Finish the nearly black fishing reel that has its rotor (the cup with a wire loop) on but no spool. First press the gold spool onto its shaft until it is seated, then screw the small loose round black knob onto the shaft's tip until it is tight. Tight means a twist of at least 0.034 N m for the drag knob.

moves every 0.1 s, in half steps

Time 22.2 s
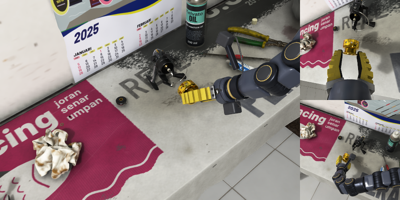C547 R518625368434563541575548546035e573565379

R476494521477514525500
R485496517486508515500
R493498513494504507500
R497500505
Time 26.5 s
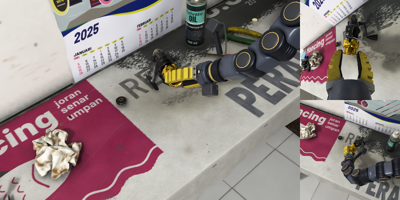C547 R510626381429557541570562535035e568561384

R499500504
R497500505
R496500507
R496500507
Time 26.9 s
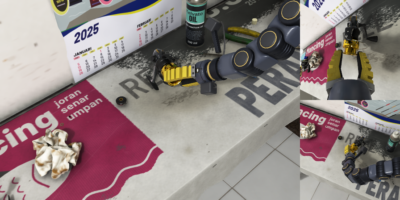C547 R510626382429557541570562535035e567561385

hold
R499498502
hold
R500500500
hold
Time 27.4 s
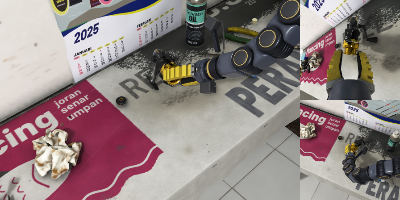C547 R509626383429557541570562535035e567561385

R500500500500500500512
hold
hold
hold
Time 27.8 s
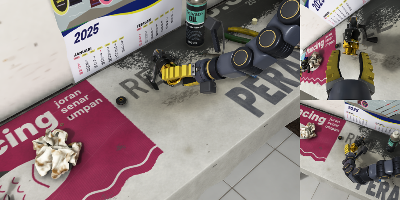C547 R509626383429557541570562535046e567561385

R501500498
R503498495
R509494490
R516488486
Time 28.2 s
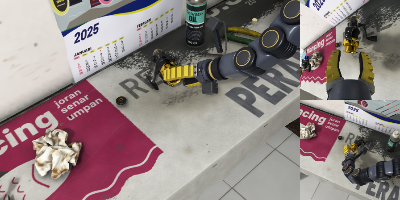C547 R511625381429557541570562535046e568560385

R523484481
R523484483
R518486488
hold
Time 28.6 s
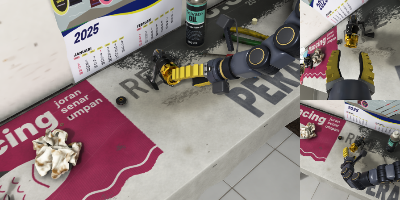C547 R515622378429557541570562535046e572558383

hold
hold
R501502502509494498526
R503502505521486499500
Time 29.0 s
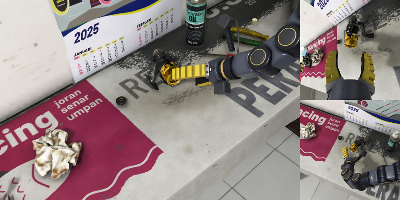C547 R515622379428556542570560540067e572558382

R506504510537474499500
R507504512550464498500
R506506516560460499500
R503508519566460499500
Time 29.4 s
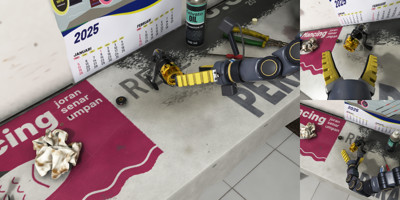C547 R517623382417540540554536576073e576563382

R496510522570462500500
R490510522570466502500
R482510522562474501500
R475510518545480501500
